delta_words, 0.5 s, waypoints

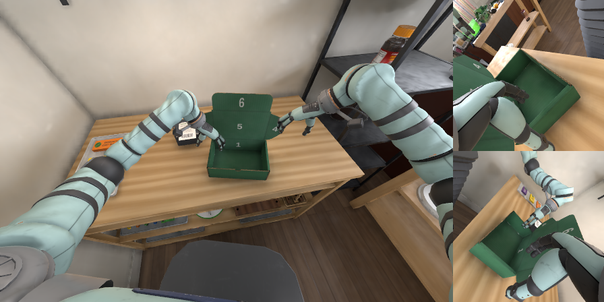R 213 357 352, 2 99 10, -98 0 19, 63, tips 13 2 105, 18 77 106, 4 77 105. L -74 465 380, -17 99 2, -98 -17 8, 81, tips 13 7 104, 18 -86 105, 4 -87 106. Base. Head 6 46. Camera 1372, -1 79 61, 100 1 0

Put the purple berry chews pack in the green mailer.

R left 1 open 1t500500500i500500500m500500500 L left 93 up 26 near 18 tipaway 3 ccw 38 tipright 3t500503499i500497500m500497500 B500500500 E500500
